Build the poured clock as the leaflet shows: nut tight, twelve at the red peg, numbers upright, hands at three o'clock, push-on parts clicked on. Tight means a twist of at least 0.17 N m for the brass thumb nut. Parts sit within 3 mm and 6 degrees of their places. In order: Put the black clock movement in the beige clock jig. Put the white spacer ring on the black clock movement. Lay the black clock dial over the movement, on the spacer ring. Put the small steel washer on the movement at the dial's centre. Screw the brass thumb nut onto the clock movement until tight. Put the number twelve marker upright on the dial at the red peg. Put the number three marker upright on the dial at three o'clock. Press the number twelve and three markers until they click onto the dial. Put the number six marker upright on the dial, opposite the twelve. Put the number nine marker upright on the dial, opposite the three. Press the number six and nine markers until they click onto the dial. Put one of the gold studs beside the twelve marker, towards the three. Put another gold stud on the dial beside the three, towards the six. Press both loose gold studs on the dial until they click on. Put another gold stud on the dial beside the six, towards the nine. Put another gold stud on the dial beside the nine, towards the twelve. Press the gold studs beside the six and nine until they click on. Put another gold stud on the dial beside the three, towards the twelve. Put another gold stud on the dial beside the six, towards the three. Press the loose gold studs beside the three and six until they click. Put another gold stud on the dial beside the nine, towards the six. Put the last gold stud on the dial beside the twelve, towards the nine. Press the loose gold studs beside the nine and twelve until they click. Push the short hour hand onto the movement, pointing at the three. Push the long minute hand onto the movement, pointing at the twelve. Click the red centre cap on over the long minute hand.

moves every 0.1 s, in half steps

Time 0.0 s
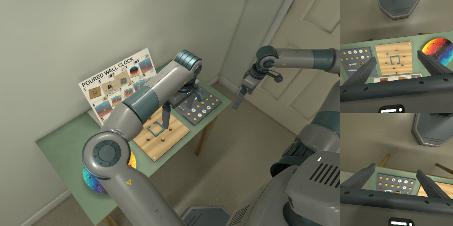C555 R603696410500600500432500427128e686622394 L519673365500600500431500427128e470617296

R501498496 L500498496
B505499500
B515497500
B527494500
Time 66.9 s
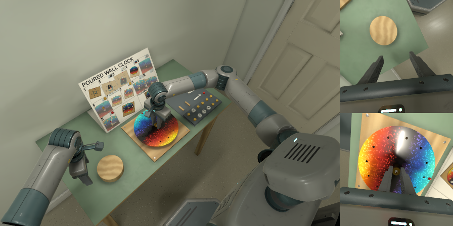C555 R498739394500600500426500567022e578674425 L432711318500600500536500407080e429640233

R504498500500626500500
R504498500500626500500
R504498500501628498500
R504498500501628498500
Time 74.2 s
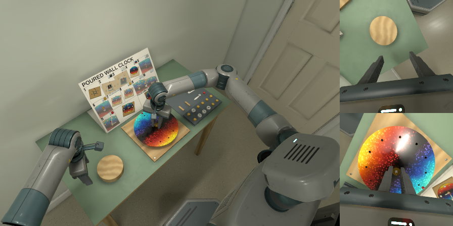C555 R498739394500600500408500540022e578673425 L432711318500600500536500407080e429640233

R504498501500636500500
R504498501503636499500
R504498500503636499500
R504498500501634498500
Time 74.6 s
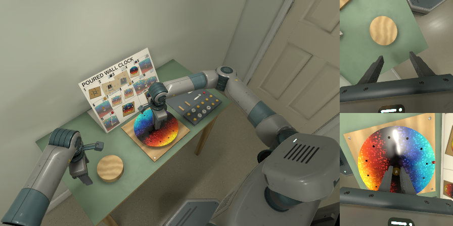C555 R498739394500600500468500595022e578676425 L432711318500600500536500407080e429640233

R504498500501634498500
R504498500501636498500
R504498500501636498500
R504498500501636498500
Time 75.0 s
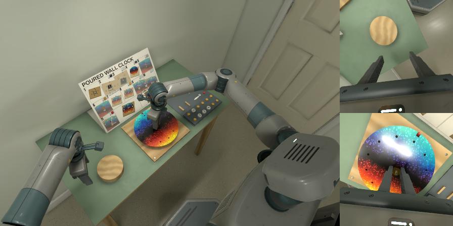C555 R498739394500600500549500587022e578678424 L432711318500600500536500407080e429640233

R504498500500636500500
R504498500500636500500
R504498500501636498500
R503498499499636497500
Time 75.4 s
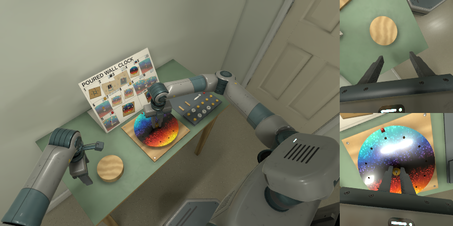C555 R498739394499600500597501523022e578682424 L432711318500600500536500407080e429640233

R503498499501636498500
R503498499500632500500e496514494
R503498499500616500500
R503498499498594499500
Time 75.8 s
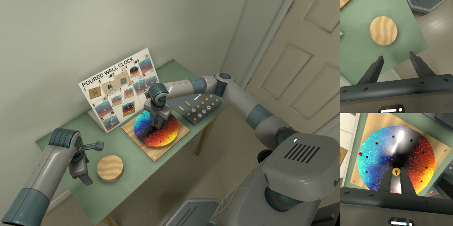C555 R499740394500600500584500446022e578684423 L432711318500600500536500407080e429640233

R503498499500558500500
R503498499500528500500
hold
hold
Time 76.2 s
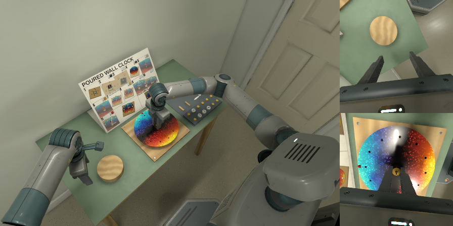C555 R499740394500600500567500426022e578685423 L432711318500600500536500407080e429640233

hold
R503498499498500499510
hold
hold
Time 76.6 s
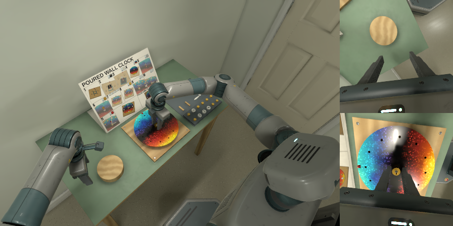C555 R499740394500600500567500426032e578685423 L432711318500600500536500407080e429640233

R502498501500500500500
R502498501500484500500
R502498501500458500500
R503498499500424500500
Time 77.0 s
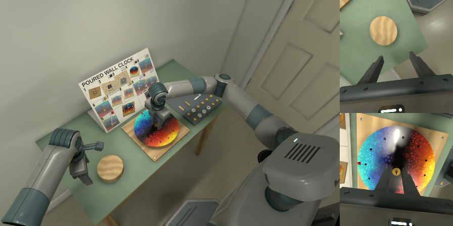C555 R499740395500600500577499437032e578685423 L432711318500600500536500407080e429640233

R503498499500396500500
R503498499500376500500
R503498499499368502500
R502498501499366502500
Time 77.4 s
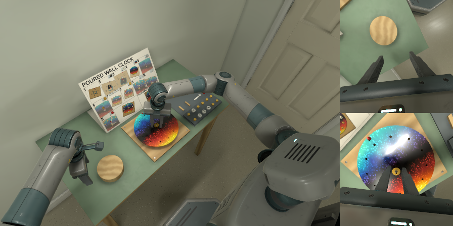C555 R499740394500600500600500506032e578682423 L432711318500600500536500407080e429640233

R502498501499364502500
R503498499500364500500
R503498499500364500500
R503498499500364500500
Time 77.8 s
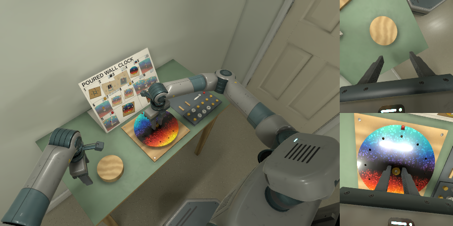C555 R499739394501600500562500578032e578679424 L432711318500600500536500407080e429640233

R502498501499364502500
R503500499499366502500
R503498499500366500500e497482501
R503498499500364500500
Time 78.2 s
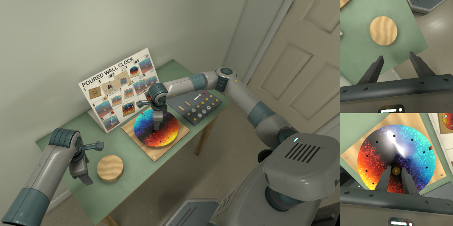C555 R499740394500600500485500599032e578677425 L432711318500600500536500407080e429640233

R500496500500364500500
R502498501498364499500
R502498501500366500500
R503498499500364500500
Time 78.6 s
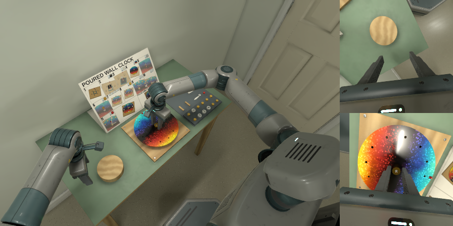C555 R499740394501600500423500563032e578674425 L432711318500600500536500407080e429640233

R503498499499364502500
R503498499500364500500
R503498499500366500500
R503498499500366500500
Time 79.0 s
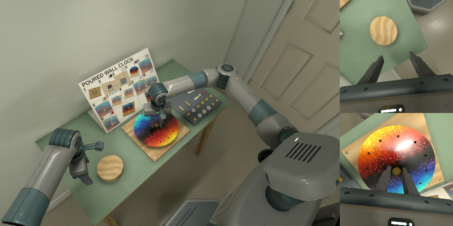C555 R499739394500600500403500475032e578672425 L432711318500600500536500407080e429640233

R503498499500364500500
R502498501500364500500
R502498501500364500500
R502498501500374500500
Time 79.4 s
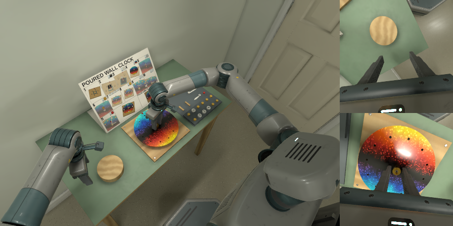C555 R499739394500600500453500412032e578670426 L432711318500600500536500407080e429640233

R503498499500392500500
R503498499500424500500
R503498499500458500500
hold
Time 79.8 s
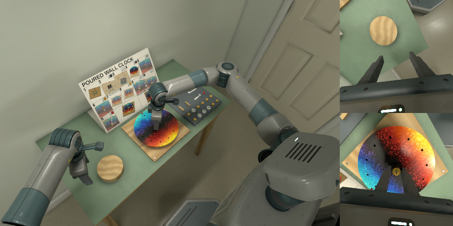C555 R499739394500600500495500400032e578669426 L432711318500600500536500407080e429640233

hold
R503498499500500500478
hold
R502500501
hold
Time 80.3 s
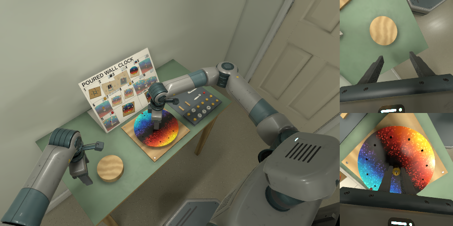C555 R499739394500600500496500400022e578669426 L432711318500600500536500407080e429640233

R502498501500516500500
R503498499500542500500
R503498499500576500500
R503498499500604500500e498504499
